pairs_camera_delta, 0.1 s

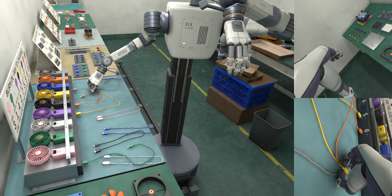R -365 -46 1511, -45 70 55, -20 52 -83, 7, tips 17 31 106, 18 63 107, 6 43 75, -10 40 66, -21 39 59. L 264 -115 747, -5 84 54, -4 -54 84, 96, tips 15 12 123, 21 -106 124, 4 -106 125, -13 -107 122, -28 -104 102. Base. Camera 791, 5 -84 -54

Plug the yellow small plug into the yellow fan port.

R: position x=-1 y=+6 z=+2 rotation rx=-0.1 ry=+0.0 rz=-0.2 grip=-1 thumb thumb_x=+1 thumb_y=+0 thumb_z=+2 index index_x=-1 index_y=+0 index_z=+1 middle middle_x=+0 middle_y=+0 middle_z=+0 ring ring_x=+0 ring_y=+0 ring_z=+0 little little_x=+0 little_y=+0 little_z=+0 | L: position x=-2 y=+0 z=+0 rotation rx=+0.0 ry=+0.1 rz=-0.1 | base forward=+0 left=+0 turn_left=+0.0
